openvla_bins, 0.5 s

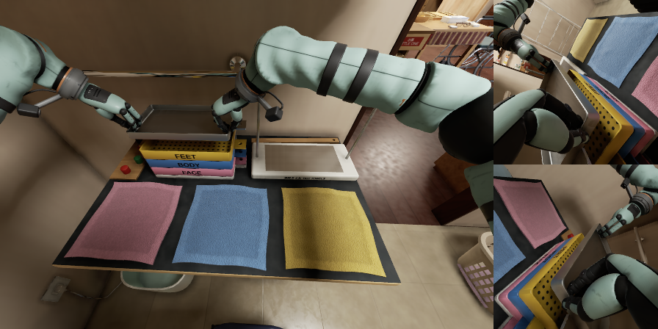R -43 -90 453, 3 44 90, -100 -3 4, 0, tips 13 35 103, 18 44 105, 4 44 105. L -297 -97 465, 3 44 90, -100 -3 5, 0, tips 14 -37 104, 18 -46 105, 4 -46 106. Base. Head 3 32. Camera 469, -1 -66 -75

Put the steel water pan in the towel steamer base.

139 97 79 132 127 128 2 128 128 128 128 128 128 128 128 128 139 96 79 134 128 126 0 128 128 128 128 128 128 128 128 128 128 128 128 128 128
